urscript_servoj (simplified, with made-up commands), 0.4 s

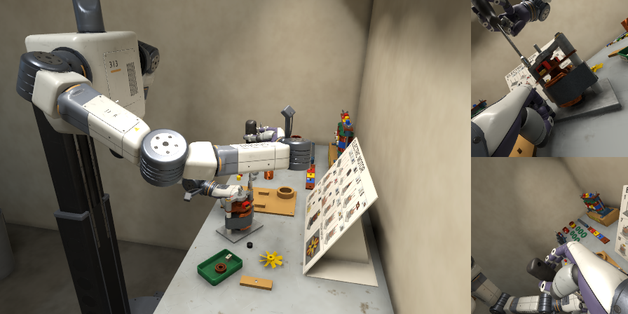R joints 63 11 -67 51 141 -85 -7, 496 64 320, -92 36 -15, 37 93 -5, 26, tips 15 22 125, 24 63 126, 6 64 126, -10 43 56, -22 41 51. L joints -21 -4 -10 95 -12 1 4, 466 91 18, 63 -11 -77, -76 13 -64, 0, tips 21 -44 80, 17 -48 124, 6 -44 74, -10 -41 66, -22 -39 60. Torso joints 905. Base. Camera 668 -846 644, -22 89 -39, 97 24 -1
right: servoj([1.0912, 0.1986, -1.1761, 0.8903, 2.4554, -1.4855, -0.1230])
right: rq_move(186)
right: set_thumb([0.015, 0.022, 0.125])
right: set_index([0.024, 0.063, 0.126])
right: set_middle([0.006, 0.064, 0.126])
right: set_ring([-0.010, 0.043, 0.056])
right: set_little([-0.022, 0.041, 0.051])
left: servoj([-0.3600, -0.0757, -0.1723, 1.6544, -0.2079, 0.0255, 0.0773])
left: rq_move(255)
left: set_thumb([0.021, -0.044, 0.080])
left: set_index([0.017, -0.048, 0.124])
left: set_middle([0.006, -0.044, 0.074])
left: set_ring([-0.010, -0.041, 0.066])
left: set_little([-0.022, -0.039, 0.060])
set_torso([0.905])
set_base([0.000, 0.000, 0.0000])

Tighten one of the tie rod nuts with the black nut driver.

right: servoj([1.0505, 0.2656, -1.1590, 1.0153, 2.4416, -1.3492, -0.0714])
right: rq_move(226)
right: set_thumb([0.018, 0.050, 0.117])
right: set_index([0.022, 0.050, 0.122])
right: set_middle([0.006, 0.050, 0.120])
right: set_ring([-0.010, 0.044, 0.056])
right: set_little([-0.021, 0.041, 0.051])
left: servoj([-0.3503, -0.0748, -0.1661, 1.6160, -0.2089, 0.0231, 0.0757])
left: set_index([0.020, -0.032, 0.117])
left: set_little([-0.022, -0.039, 0.059])
set_torso([0.904])
set_base([0.000, 0.000, 0.0002])
